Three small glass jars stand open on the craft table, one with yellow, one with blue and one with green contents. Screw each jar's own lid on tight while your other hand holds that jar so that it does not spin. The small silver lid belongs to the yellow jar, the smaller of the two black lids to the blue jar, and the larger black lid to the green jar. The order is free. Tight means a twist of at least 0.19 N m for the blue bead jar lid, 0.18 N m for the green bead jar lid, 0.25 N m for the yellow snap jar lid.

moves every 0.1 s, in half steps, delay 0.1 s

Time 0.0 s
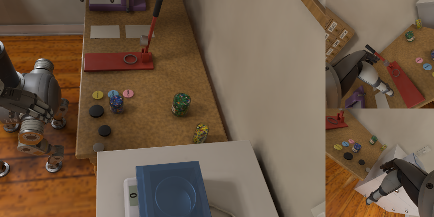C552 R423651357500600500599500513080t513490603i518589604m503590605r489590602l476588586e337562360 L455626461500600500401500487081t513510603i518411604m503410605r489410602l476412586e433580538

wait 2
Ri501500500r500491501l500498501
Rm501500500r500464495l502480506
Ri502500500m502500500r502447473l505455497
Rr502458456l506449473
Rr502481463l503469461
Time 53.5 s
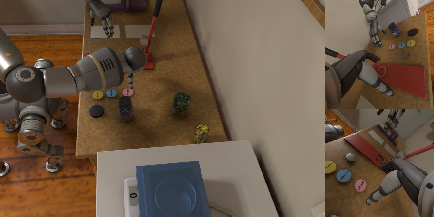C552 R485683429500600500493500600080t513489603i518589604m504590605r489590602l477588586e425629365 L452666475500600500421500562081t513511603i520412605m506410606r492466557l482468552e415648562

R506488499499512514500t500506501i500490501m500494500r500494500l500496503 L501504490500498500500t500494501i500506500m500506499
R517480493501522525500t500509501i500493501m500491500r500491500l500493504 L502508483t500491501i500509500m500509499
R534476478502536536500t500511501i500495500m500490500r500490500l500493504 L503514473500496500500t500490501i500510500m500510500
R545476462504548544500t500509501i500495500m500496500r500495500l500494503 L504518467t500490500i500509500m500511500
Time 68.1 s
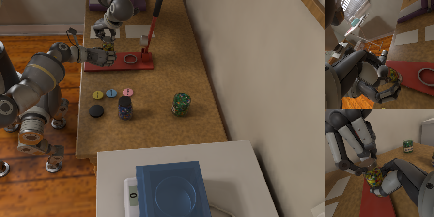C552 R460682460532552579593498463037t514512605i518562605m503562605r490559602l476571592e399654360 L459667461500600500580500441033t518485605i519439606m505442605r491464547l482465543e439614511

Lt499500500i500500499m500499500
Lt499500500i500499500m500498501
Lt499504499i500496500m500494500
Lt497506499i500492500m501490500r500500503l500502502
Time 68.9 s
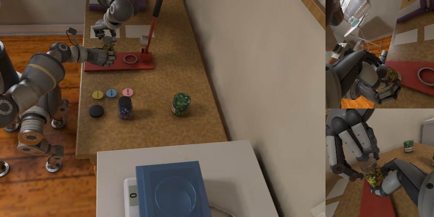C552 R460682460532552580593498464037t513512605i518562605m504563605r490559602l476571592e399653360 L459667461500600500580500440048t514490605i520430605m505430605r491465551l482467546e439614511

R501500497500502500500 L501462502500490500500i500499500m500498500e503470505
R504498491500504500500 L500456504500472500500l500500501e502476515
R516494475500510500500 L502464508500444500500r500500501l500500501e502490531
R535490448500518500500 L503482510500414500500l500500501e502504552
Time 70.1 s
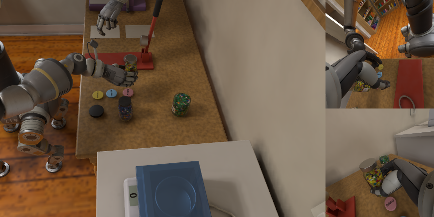C552 R489676424558552563575498434037t513513605i518562605m504563605r490559602l476571592e398639351 L461658466500600501547499588051t513493604i520429605m505429605r492466556l482467550e433610552

R565492428500518500500 L500500500498406501500e475440549
R556496438500514500500 L500498500498418501500
R550496446500512500500 L500496500497430499500
R549500449500512500500 L500500500498436501500
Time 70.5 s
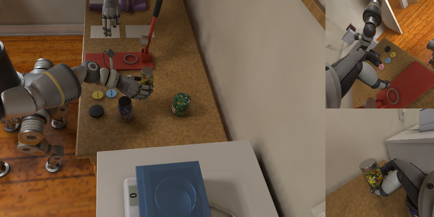C552 R502674409564552557567498426037t513513605i518562605m504563605r490559602l476571592e400638352 L461658466500600500484500599051t513493604i520429605m505429605r492466556l482467550e429597560

R563500441499514498500 L501502502500444500500e496452493
R574504428500514500500 L502500499500456500500
R580510422500514500500e535506521 L502498499500474500500
R583516424500514500500e541510527
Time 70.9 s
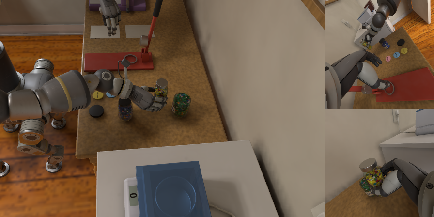C552 R516675395569551550559498420037t513513605i518562605m504563605r490559602l476571592e406639355 L461658466500600500450500587051t513493604i520429605m505429605r492466556l482467550e428591559

R584524429500510500500e547516538 L500500500500498500500
R584534433500506500500e552520546 L500500500
R578546443e558522557
R572558456498502501500e564524567
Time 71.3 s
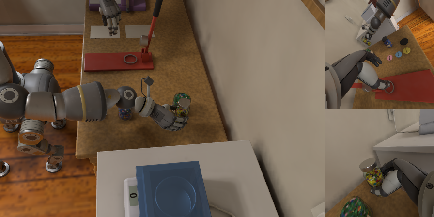C552 R534681380573551546554498416037t513513605i518562605m504563605r490559602l476571592e417643365 L461658466500600500448500585051t513493604i520429605m505429605r492466556l482467550e428591559

R557558474e558522568
R540550489e546518564
R521536497t503537487r500495499e531514549
R511524498t502531492i499484496m500490497r500496499e519508533
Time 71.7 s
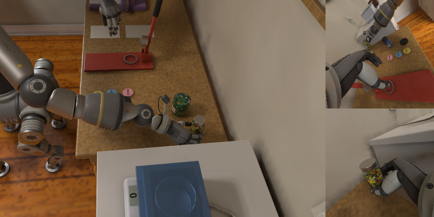C552 R545692375573552545554498416037t513513605i518562605m504563605r490559602l476571592e427647377 L462658466500600500448500585051t513493604i520429605m505429605r492466556l482467550e428591559

R506512499t500512498i500494499m500496499r500498500e510504517
Rt499500500i501500500m500501500r500501500e503502505
Rt499500500i500501500l500501500
R498498501t500501500i500501500m500501500r500501500l500502500
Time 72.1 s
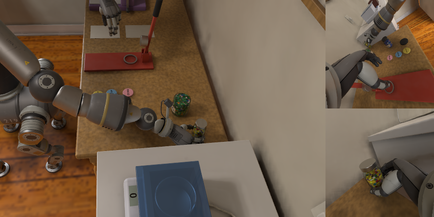C552 R547695375573552545554498416041t512510605i518563605m503564605r490560602l476571592e428647380 L462658467500600500448500585051t513493604i520429605m505429605r492466556l482467550e428591559

Rt501501500i500501500m500501500r500502500l500502500
Rt501499500i500503500m500503500r500503500l501500500
Rt501495499i500507500m500506500r500508500l500505498
Rt500493499i500509500m500508500r500511500l500509497
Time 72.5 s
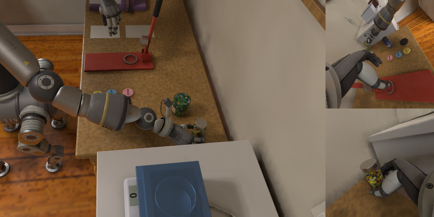C552 R546694375573552545554498416044t513509605i518566605m503567605r489563602l477573592e428647379 L461658467500600500448500585051t513493604i520429605m505429605r492466556l482467550e428591559

Rt500493500i500510500m500510500r500512500l500511496
Rt500495500i500507500m500508500r500509500l500508497
Rm500504500
Rl500501500
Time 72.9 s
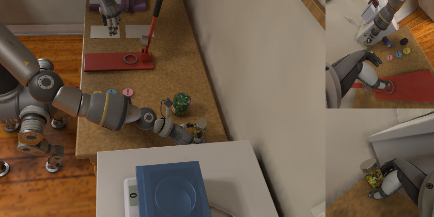C552 R546694375573552545554498416063t513502604i518577605m503577605r489576603l477584588e428647379 L461658467500600500448500585051t513493604i520429605m505429605r492466556l482467550e428591559

hold
Rl500499501
Rl500498501
hold
Rl500498501 L499502498500498500500t500501500i500499500m500499500
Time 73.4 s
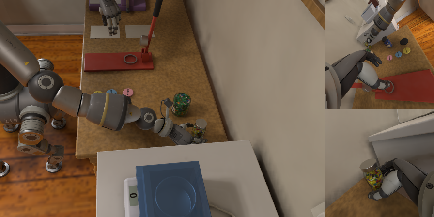C552 R546694375573552545554498416064t513501604i518577605m503578605r489577603l477582589e428647379 L461658467500600500448500585051t513493604i520429605m505429605r492466556l482467550e428591559

R496490498 L497508479500492500500t500505500i500495500m500495500
R493478495l500498501 L494518453500486500500t500508500i500492500m500492500
R483454487502502499500 L491532420500478500500e537520423
R475432484i500501500m500501500r500502500l500499500 L488542396500472500500e544534396
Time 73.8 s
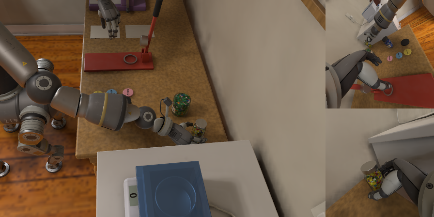C552 R545691374573552545554498416064t513501604i518577605m503578605r489577603l477580590e425645374 L461661460500600500442500581063t513498605i520422605m505423605r492466556l482467550e433593550

R466422485501494497500t500496501i500504500m500504500r500505500l500503499 L486548383500472500500e541548382
R458430494502482499500t500493500i500507500m500507500r500508500l500506497 L487552381500474500500e532554375
R450452517503464498500t500494500i500506500m500506500 L487554381500476500500e520564375
R442480540505446497500 L485556382499478498500e505598384
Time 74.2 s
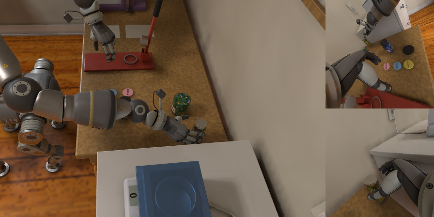C552 R537676373570550551560498420074t513496605i518583606m503583606r489584603l477582589e416635359 L458671435499600500427499568067t513501604i520421605m505421605r492466556l482467550e440605524

R441510555507440496500 L487560385499480498500e487632394
R449526555509444495500 L488564391500480500500e468642396
R464532542506460499500 L490570407500484500500e453630407
R482524524503480501500 L493568423499490498500e446608423
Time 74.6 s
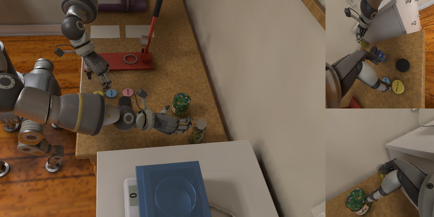C552 R525678384545546577587500450078t513494604i518585606m503585606r489585603l477583588e415626356 L455684411499600500417499556067t513501604i520421605m505421605r492466556l482467550e434632501

R492514514502492499500 L494552453499496498500e458574451
L497532479e475542477
R502500499500500500500 L501516495e490518494
hold
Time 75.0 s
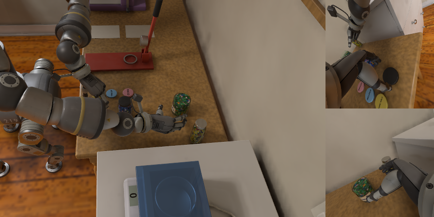C552 R523681387541544580589500455078t513494604i518585606m503585606r489585603l477583588e416627356 L454694402499600500416500554068t513501604i520421605m505421605r492466556l482467550e428643494

R500500500
L501500502
hold
hold
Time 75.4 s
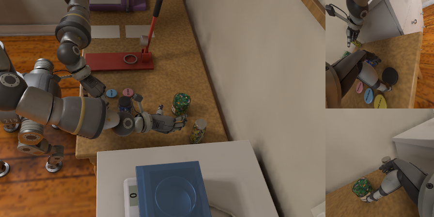C552 R523681387541545580589500455078t513494604i518585606m503585606r489585603l477583588e416627356 L454694402500600500416500554068t513501604i520421605m505421605r492466556l482467550e428643494

R506510515 L500510500
R516522532 L500520500t500498500i500502500m500502500e487522498
R526538554 L501534502t500495500e477538497
R533546566498500501500 L502538503t500486501i500506501m500506500r500500498l500500498e476540498
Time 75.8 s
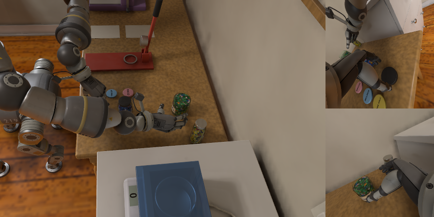C552 R526684391541545580589500455078t513494604i518585606m503585606r489585603l477583588e419632361 L454697402500600500416500554066t513500604i520422605m505422605r492466556l482467550e425647494

R532548567 L501534502t499498500i500502500m500502500r500501500l500500499e477534497
R528540557t500502500i499499500m500499500r500499500l500498501 L500526500t500498500i500504500m500504500r500500501l500500501e484524496
R520526539t500505500i499496500m500496500r500496500l500495502 L499516498502500499500t500502500m500505500r500500501l500500501e491514496
R511516524t500505500i500496500 Lt500502500i500504500e496506498
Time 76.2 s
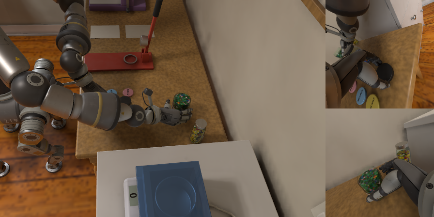C552 R532693405540546580589500455076t513495605i518584606m503584605r489585603l477581589e425639370 L454704402500600500416500554055t513494605i520426606m505426605r492467556l482467550e422653493

R505506509t500505500i500496500m500496500r500496500l500495502 Li500504500m500505500
Rt500505500i500496500m500496500r500496500l499495501 Li500504500m500505500
R500500500t500505500m500495500r500496500l499495500 Lt500502500i500504500m500505500
Rt500505500i500497500m500495500r500496500 Li500505500m500502500
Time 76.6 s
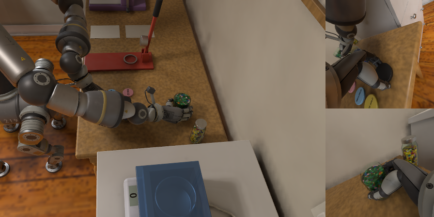C552 R533694406540546579589500455064t513502605i517578606m503579605r489579603l477572592e426640371 L454704402500600501416500554052t513496605i520431606m505432605r492466556l482467550e422653493

Rt499500500i500497500m500500499r500496500l500497500 L500500500t500501500i500505500m500499500
Ri500496500m500501500r500496500l500495500 Lt500501500i500502500
Rt500515500i500495500m500497500r500496500l500504500 Lt501486500i499506499m500507498r500500499l500500499
Rt502530497i500488500m500492500l500506500 Lt502470497i499512498m499515496r500500497l500500498
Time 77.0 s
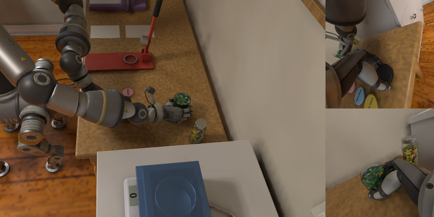C552 R533695407540546579589500455063t513501604i517576605m503578605r489574602l477567592e426640371 L454704402500600501416500554053t512499605i520434606m505432605r492466556l482467550e422653493

Rt503541491i500482499m500489499r500495500 Lt503461492i498518496m499518494l501500498
Rt503538492i499481499m500488499 Lr500500497l501500498
Rt502538491i499479499m500486499l500498500 Lt502462491i498520495m500518494l501499498
R498492501500498500500 L501492502i499521495r500500498
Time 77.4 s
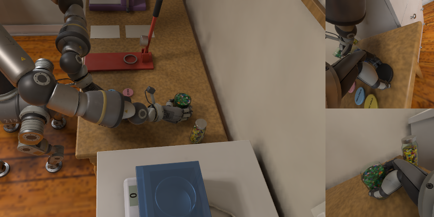C552 R533694407540546579589500455058t514506605i517576605m503577605r489574602l477574592e426640371 L454704402500600501416500554047t513495605i519434605m504435605r492466552l483467548e422653493

R493480504r501494499 L500482504497500499500r500500498l500500498
R482460513500496500500 L502460511
R467446523500494500500 L501442522r500500498l500500498
R450440541500490500500 L504426539e528472541
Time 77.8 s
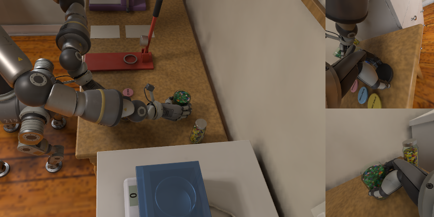C552 R530689408538546580590500457058t514506605i517576605m503577605r489573602l477572592e423636366 L454698404500600499416501554047t512495605i521435605m505435605r492467550l482467545e424651497

R432448555500486500500 L507420556e532468555
R423458563502486499500 L509418568500498500500i497520495r500499498l500499499e538456566
R420468565500486500500 L510424577501492502500e538450570
R417476569500486500500t500538490i500479498m501487498r501494500 L511430584501478502500e534444568
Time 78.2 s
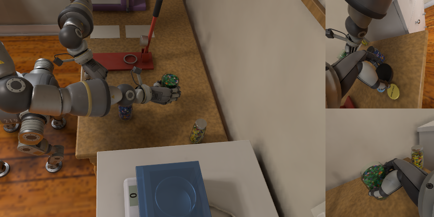C552 R516679420531546583594500465058t514506605i517576605m503577605r489573602l477572592e413635357 L456681416501600499415501553047t512495605i521435605m505435605r492466548l482466544e432642511

R416480571502484499500 L510436586500460500500e526446557
R414486571502484499500 L509444587500440500500e521442541
R414490568500486500500 L509450585501424502500e515454522
R413498569500486500500 L511460579501414502500t503462491r500499499l500499499e509468504
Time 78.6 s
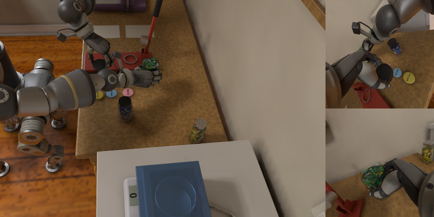C552 R497675435522546586597500475058t513505605i517575605m503577605r489573602l477572592e405639354 L458668435501600499402501521047t512495605i520435605m505435605r492466548l482466543e436631521

R412502567501484502500 L510470570501412502500e513454495
R411508565500484500500 L509478564503412501500e515434489
R411512563500486500500 L508484558502412499500e513428486
R412522555500486500500 L506494550502412499500e510436481
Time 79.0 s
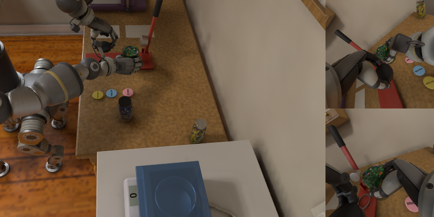C552 R478676449513546588599500486058t513505605i517575605m503577605r490573602l477572592e399644354 L460662450500600500409500458047t512495605i520435605m505435605r492465547l482465543e439619520

R419528544500486500500 L506504543500414500500e506440478
R438528529502488499500 L506512531500428500500e503454477
R458522515502492499500 L504514519500446500500e501474481
R478514506501494502500 L501510509500470500500e500492488
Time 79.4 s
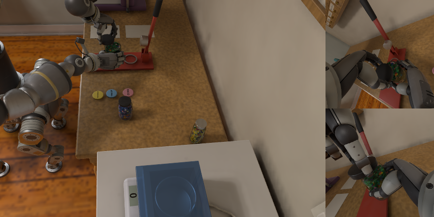C552 R463681457505545589600499494058t513505605i517575605m503577605r490573602l477572592e394649355 L461663458501600500446500416047t512495605i520435605m505435605r492465547l482465543e440610515

R494506501 Le500498496
R500500500 L500500500500498500500
hold
L500502500
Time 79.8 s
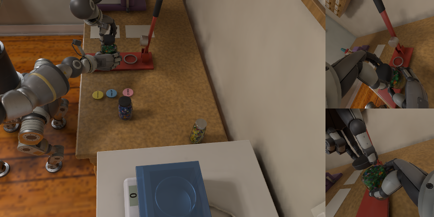C552 R461682458503545589600500496058t513505605i517575605m503577605r490573602l477572592e394649355 L461664459501600500454501411047t512495605i520435605m505435605r492465547l482465543e440610515

L499510503
L499518503499502503500
L498518501
L500514500
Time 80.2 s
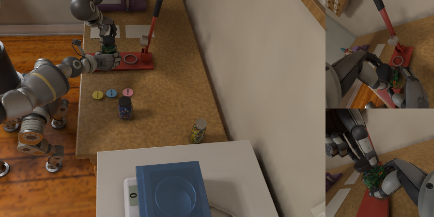C552 R461682458503545589600500496058t513505605i517575605m503577605r490573602l477572592e394649355 L461666459499600500453500412047t512495605i520435605m505435605r492465547l482465543e440611515

L501508502
L502504503
L498502501
L495502499
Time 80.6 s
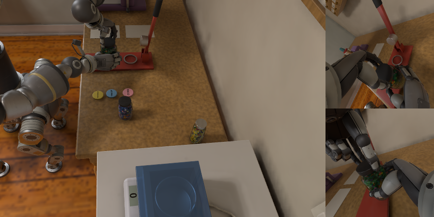C552 R461682458503545589600500496058t512505604i517575605m503577605r490573602l477572592e394649355 L461668460499600500453500412047t512495605i520435605m505435605r492465547l482465543e440612516

L498500497
L501500495
L501500497
L500502500
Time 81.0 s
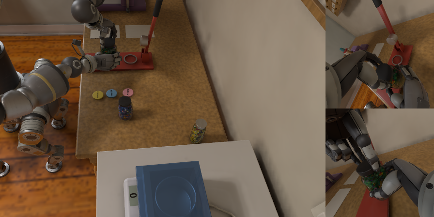C552 R461682458503545589600500496058t511505604i517574605m503577605r489573602l477572592e394649355 L461668459500600500453500412047t513495605i520435605m505435605r492465547l482465543e440612515

L499502503
Rt504539491i500481499r500494500
L500500500
hold
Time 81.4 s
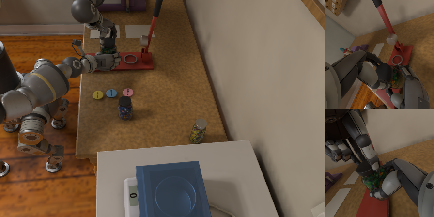C552 R461682458503545589600500496058t511505604i517575605m503577605r489573602l477572592e394649355 L461668459500600500453500412047t513495605i520435605m505435605r492465547l482465543e440612515

L500500500500506500500
L502502499500538500500
L502504499500572500500
L502504499500590500500
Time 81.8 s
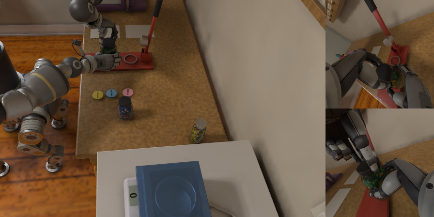C552 R461682458503545589600500496058t512505604i517575605m503577605r489573602l477572592e394649355 L461668459500600500432500427047t513495605i520435605m505435605r492465547l482465543e440610519

Rt505539491 L502506499498596501500
L502506499498596501500
L502506499500596500500
L499504498500594500500
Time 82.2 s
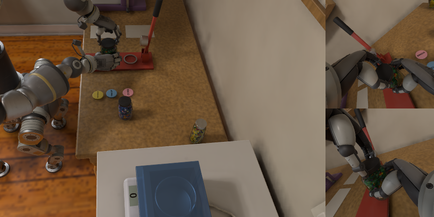C552 R461683458503545589600500496058t512505605i517575605m503576605r489573602l477572592e394649355 L462668459500600500401500488047t513495605i520435605m505435605r492465547l482465543e439606534

L499502498500594500500
L499504498500596500500
L499504498500596500500
L499504498501596502500
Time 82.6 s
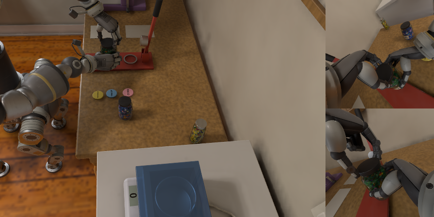C552 R461683458504545589600500496058t512505604i517574605m503576605r489573602l477572592e394649355 L462668458500600501416500555047t513495605i520435605m505435605r492465547l482465543e435604548

L499504498499596503500
L496504498498592504500
L496502498495582507500
L498504497495582507500
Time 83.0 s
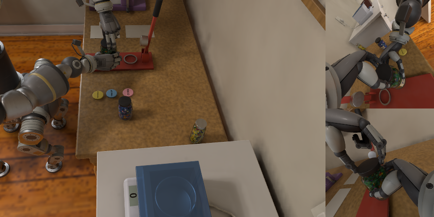C552 R461682458504545589600500496058t512505604i517574606m503576605r489573602l477572592e394649355 L461668458498600501468498595047t513495605i520435605m505435605r492465547l482465543e433601551

L499506498497598499500
L498506501499608494500i497521494m501518495r499499500
R500498500500500500500 L496504500498606497500
L496502500498598501500
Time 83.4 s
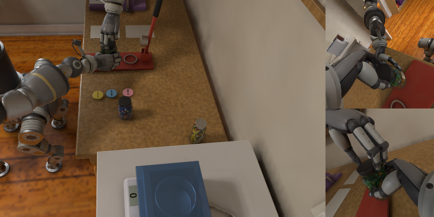C552 R461683458504545589600500496058t513505605i517575606m503576605r489573602l477572592e394649355 L461668457501600501539499592047t513495605i519435605m506436605r491464547l482465543e436614545

L496502500498576501500
L497504499498550501500i499520495m499516495
L498504501501536502500
L498504501501534502500
